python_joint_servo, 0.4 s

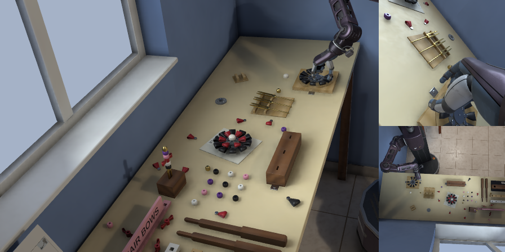R joints 108 34 -124 133 48 -76 116, 432 -83 87, 0 0 -100, 99 -12 0, 24, tips 13 14 104, 12 65 105, 5 37 62, -8 33 56, -18 33 50. Torso joints 628. Base. Camera 732 1568 1021, 12 -82 -55, -99 -6 -13
arm.servo_j([1.882, 0.596, -2.156, 2.327, 0.837, -1.326, 2.027])
arm.gripper.move(0.024)
arm.move_thumb(0.013, 0.014, 0.104)
arm.move_index(0.012, 0.065, 0.105)
arm.move_middle(0.005, 0.037, 0.062)
arm.move_ring(-0.008, 0.033, 0.056)
arm.move_little(-0.018, 0.033, 0.050)
torso.move(0.628)
base.move(0.000, 0.000, 0.000)

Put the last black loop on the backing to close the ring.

arm.servo_j([1.878, 0.588, -2.154, 2.317, 0.841, -1.324, 2.023])
arm.move_thumb(0.013, 0.015, 0.104)
arm.move_index(0.012, 0.064, 0.105)
arm.move_little(-0.018, 0.033, 0.049)
base.move(0.022, 0.011, 0.030)
